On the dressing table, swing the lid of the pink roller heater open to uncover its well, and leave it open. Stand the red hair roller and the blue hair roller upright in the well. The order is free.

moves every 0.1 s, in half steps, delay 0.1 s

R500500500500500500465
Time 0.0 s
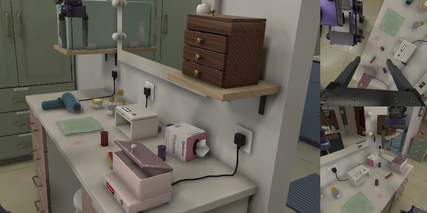C518 R422544555501600500565500576080e343489520

R506504492499498498500
R514510479497494497500
R528520457494488496500
R541530438494484494500
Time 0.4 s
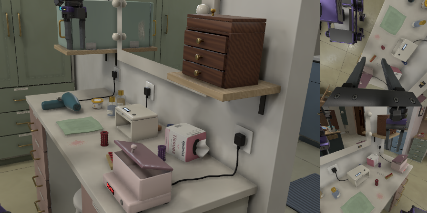C518 R425545552502600498563500578045e343489519

R550534425491482492500
R552536420491480490500
R554538420490478489500
R554536420490478489500
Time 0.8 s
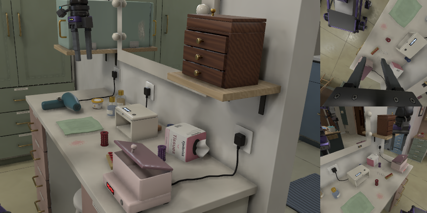C518 R435553536509599492551502586045e345490517

R554536420490478489500
R556538419490478489500
R554538420490478489500
R555538422490480489500
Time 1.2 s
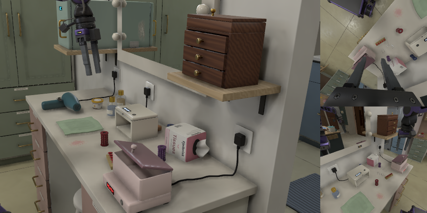C518 R447561518519597487535505593045e348490514

R554538420491480490500
R555542422491480490500
R556546425491482490500
R555548430491482490500
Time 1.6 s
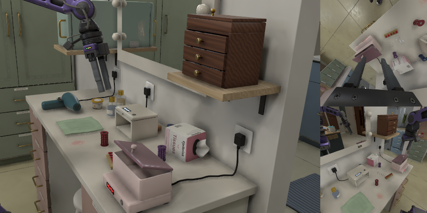C518 R459570500527595484521510597045e355493511

R554554432493484490500
R553560435493486492500
R551562444494488494500e548530487
R548562453496490495500e547532489
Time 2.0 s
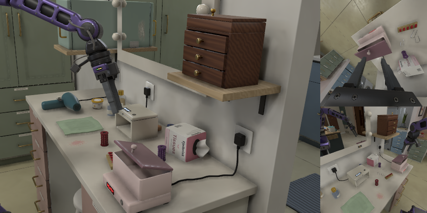C518 R471583486535592482510515598045e364498506

R536552463496492495500e538528488
R525538473
R513520487
R505508496
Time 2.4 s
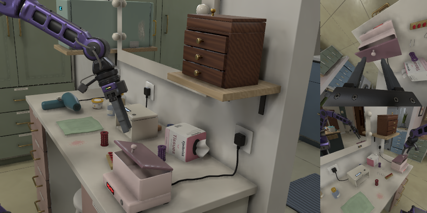C518 R478593478538591482506517598045e373504504

hold
hold
R500502500500498500491
R506516498498498501500
R515534493
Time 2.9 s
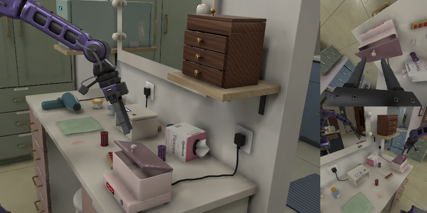C518 R479593478538591482506517598045e373505503

R522550491
R524554488
R518546492
R513532494500500500500
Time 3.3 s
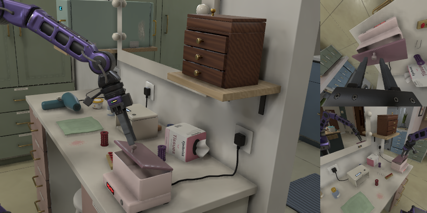C518 R483603476538591482505518598036e380510502

R505516496
hold
hold
R500500500500500500477
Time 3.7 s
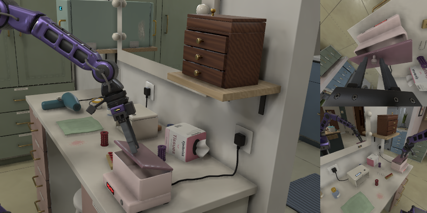C518 R484607475538591482505518598036e382513502

hold
hold
hold
hold
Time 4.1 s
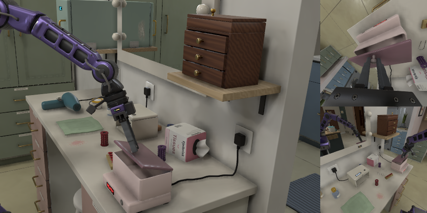C518 R484608476538591482505518598018e382513502

hold
R499500498500502500494
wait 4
R504492501494498502500
R509486503488496502500
R517476507480494502500
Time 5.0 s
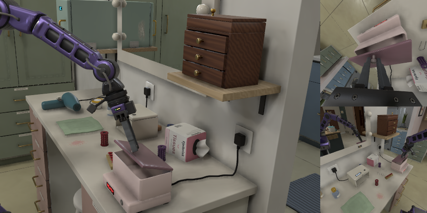C518 R485607476537591480504520598018e382513503

R524470509475490502500
R531468513475486502500
R534472514476484504500
R537476517477482505500
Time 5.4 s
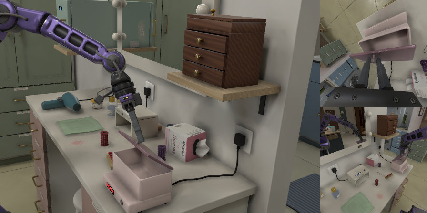C518 R490601478536587467496537593018e384516510

R540480519477480505500
R542486518479478507500
R542490518482476508500
R542496520483476507500
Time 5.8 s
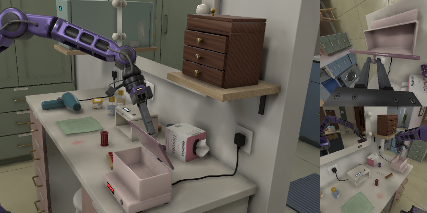C518 R497596483537583458480551583018e388522515

R542502520486476509500
R542506520487474513500
R539510517489476512500
R529512512492482509500
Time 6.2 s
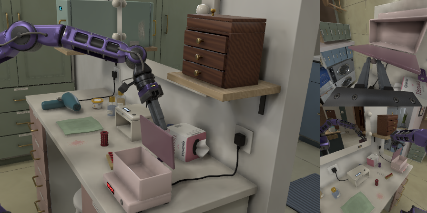C518 R505596487538582456463557574018e394531515

R519512507496488506500
R511508501499494503500
hold
hold
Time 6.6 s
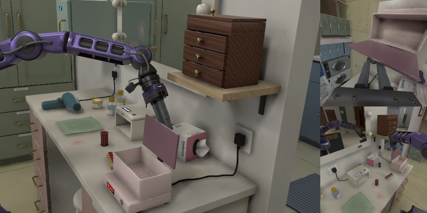C518 R509597489538582457453557568018e397538514

R503506495500500500511
hold
hold
R501500502
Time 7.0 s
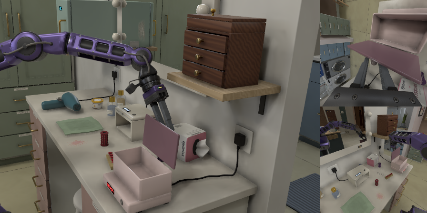C518 R509597489537582457453557568029e398539514

hold
hold
hold
R494484508
R488468521502498499500
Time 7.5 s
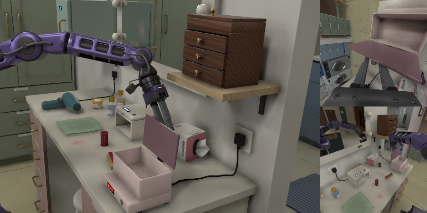C518 R509597489538582457453557568029e398539514

R481456540508496498500
R476458556513494496500
R472470576520490491500
R472488589528488489500
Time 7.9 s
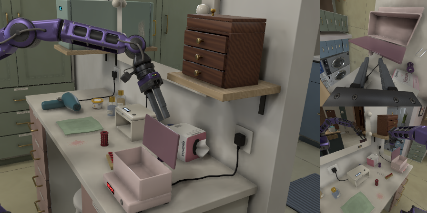C518 R505588499542584464452554570029e392529516

R476506594532486488500
R481518592532484488500
R488526594532484488500
R494532599532484490516
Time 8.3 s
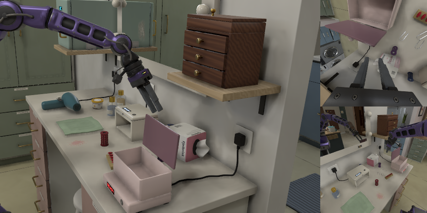C518 R500590519553584489449542575029e383515516

R501538602531484492500
R508542603531484492500
R511546599533484492500
R512548595533484492500
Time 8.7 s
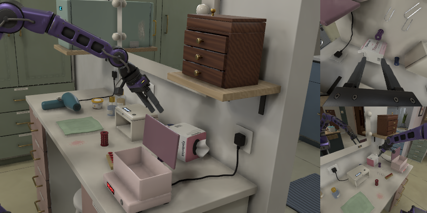C518 R501599542558580515442527577045e384516513

R513548592532484490500
R512546591532484490500
R514548588532484490500
R518548589532484490500
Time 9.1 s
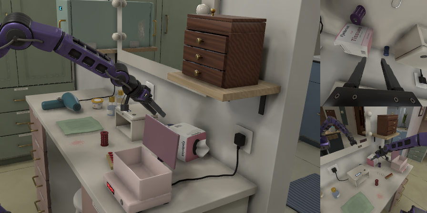C518 R504610563560569541434513574045e392526506

R521546584532484490500
R521544573530486490500
R519534553523490493500
R515524533515494495500
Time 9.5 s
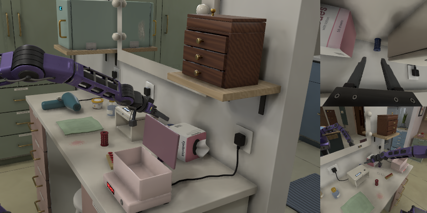C518 R508620580559554561427502569045e402549498

R507512515
hold
R500500500
hold
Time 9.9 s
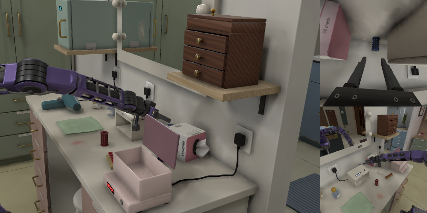C518 R509622583558550564426500567045e404559497

hold
hold
R507512510500498500496
R515524520
R517534528
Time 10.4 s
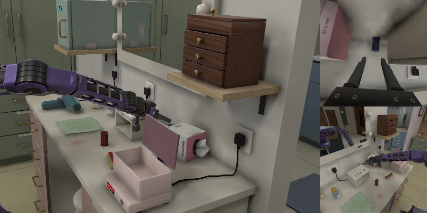C518 R509622583558550564426500567045e404561498

R519532527
R519532527
R516528524
R515524520
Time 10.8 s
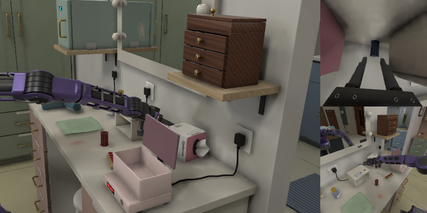C518 R514630590557550565425500566041e405570507

R514520517
R513518515
R511516513
R505510509
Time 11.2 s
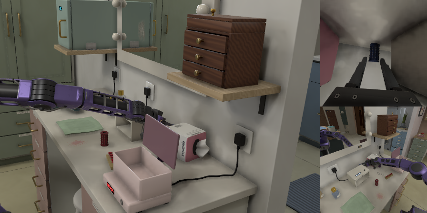C518 R517634594557550565425500566041e404579516

hold
hold
R502500499502500499460
hold
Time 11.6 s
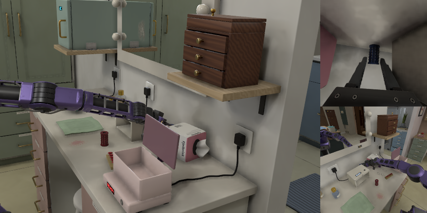C518 R518636595558550565425500566041e404581518

R500500500500500500500
hold
hold
hold
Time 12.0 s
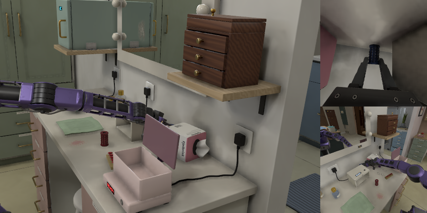C518 R518636595558549565425500566033e404582518

R498482494
R496464487
R489448472
R482442457500502500500
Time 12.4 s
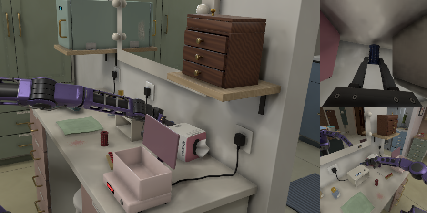C518 R517631593558549565425500566033e405577515

R476438438500504500500
R469442428500504500500
R464450419501504502500
R458454415501506502500
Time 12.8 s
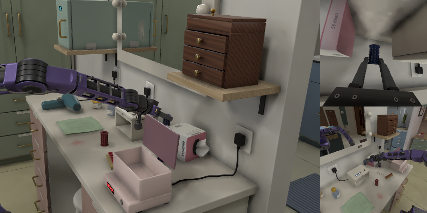C518 R512619581560549563427500569033e404559497

R454462414498506501500
R452468415498506501500
R452474415501508502500
R449480413501508502500
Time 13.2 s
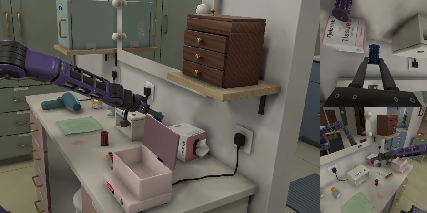C518 R501610560563550559432500573033e396543478

R448482412500508500500
R448484412500508500500
R448486412500506500500
R452486408500506500500
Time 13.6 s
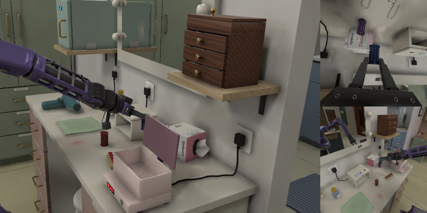C518 R489606540567550555437500577033e385534462

R457484407500508500500
R465484404500508500500
R481484401500508500500
R499486398500506500500
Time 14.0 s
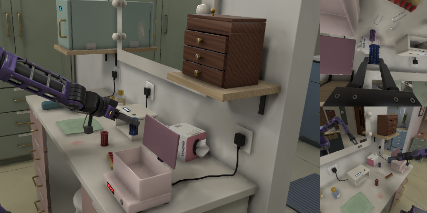C518 R481603522570550551441500581033e371530447

R518488400500506500500
R533494401500506500500
R545498406500506500500
R550504408500506500500
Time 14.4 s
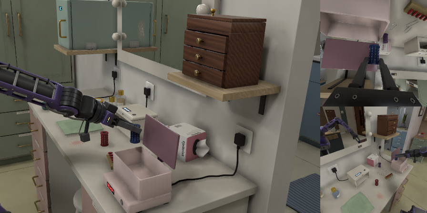C518 R485600497572550548445500584033e363534438

R552510414499506498500e513540489
R549516423501506497500e519540494
R537520446e518536496
R524518465500504500500e512526498
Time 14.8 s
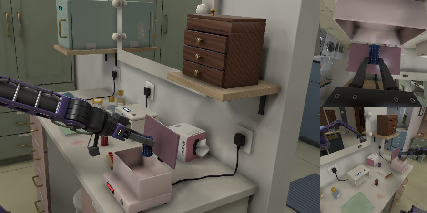C518 R496603479575549545448500586033e366543435

R512512484
hold
hold
hold
R499516498
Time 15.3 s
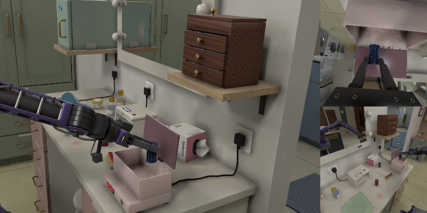C518 R498605476575549544450500586033e368546435

R499536498
R501556496
R500566494
R501564496
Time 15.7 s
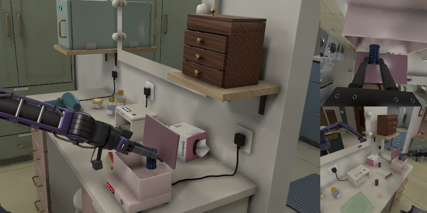C518 R498612475575549544450500586033e368551434

R499556498
R499540498
R499526498
R500512500
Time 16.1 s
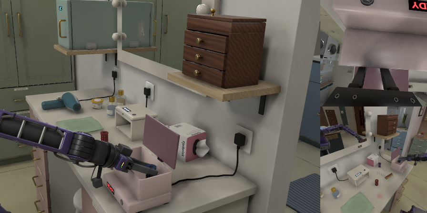C518 R498624475575549544449500586033e370561432

hold
hold
R500506500498500501514
R500502500
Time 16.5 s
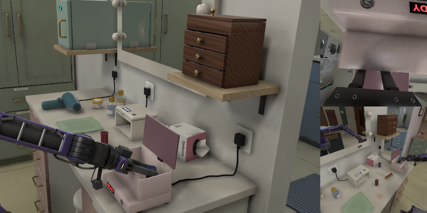C518 R498625474575549544450500586033e370562432

R501496502500500500500
hold
hold
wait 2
R497482499
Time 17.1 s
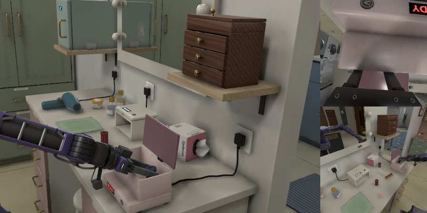C518 R498625474575549544450500586047e370561432

R491464499
R484446503497500503500
R477440514496500506500
R465446541492502509500
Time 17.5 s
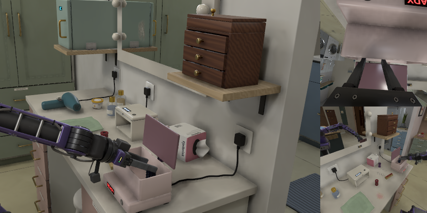C518 R496618474575550543450500587047e368554433

R454462561490502514500
R448476580490500516500
R445490585491500518500
R447498589491500518500
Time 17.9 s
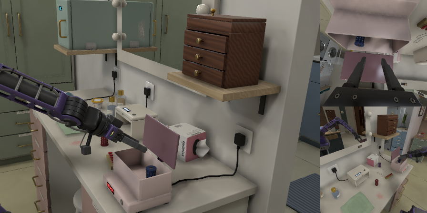C518 R487609487571559539451502587047e366531442

R447500589491498518500
R447504589491498518500
R447506589491500518510
R447506589491500518500
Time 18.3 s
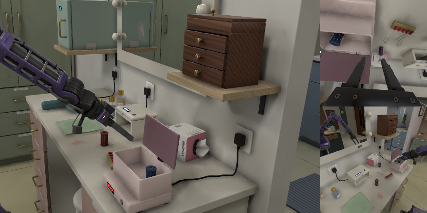C518 R476609504563569536450501587047e367514461

R447508589489498518500
R447510590490498520500
R447510590492500520500
R447514589489500518500
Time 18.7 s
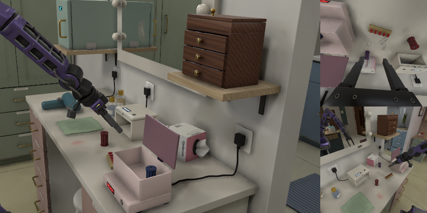C518 R463610526552580530450500586057e367503485

R448518588489500518500
R451522589489500518500
R453526589489500518500
R456530586489498518500
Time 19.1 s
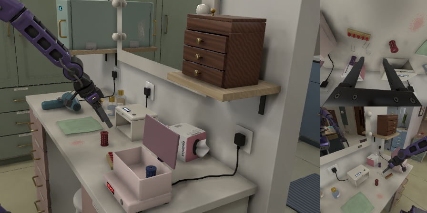C518 R452614545540589523450500587057e366499507

R461534575490498516500
R473534555493500511500
R486526536496500508500
R495514516
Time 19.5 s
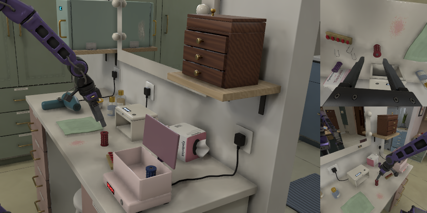C518 R444621562530594517450500587057e367502522

hold
hold
hold
R503514503500500500496
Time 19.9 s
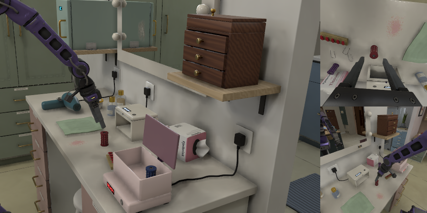C518 R444623564528594517450500586057e368503523

R508528506
R512546511
R514556512
R514558510
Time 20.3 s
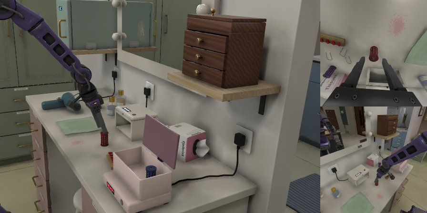C518 R446630565528595516450500586053e372507525

R511548507
R508536506
R508524504
R503512501
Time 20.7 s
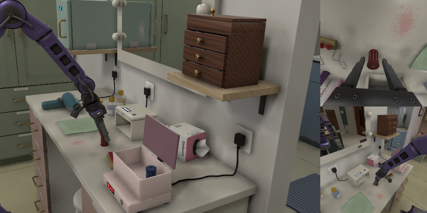C518 R448640567528595517450500586053e378514529

hold
hold
R499500498500500500460
R500500500500500500460
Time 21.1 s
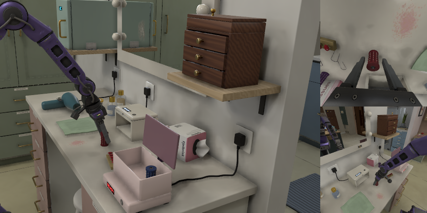C518 R448641567528594517450500586053e379515529

R500500500500500500460
R500500500500500500464
hold
hold
R501484496
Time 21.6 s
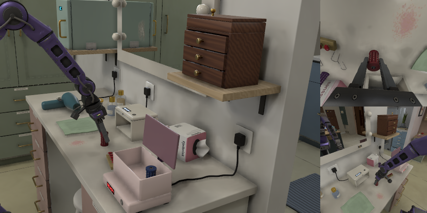C518 R448641567528594517450500586032e379515529

R503464489
R510446474
R517440461
R526436443
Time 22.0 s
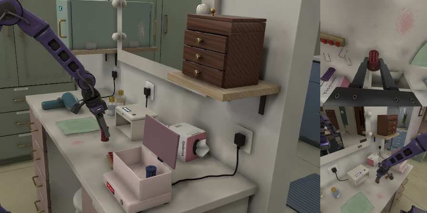C518 R450632563528594516450500586032e376511525

R534438430
R538444423
R541452420
R544460414
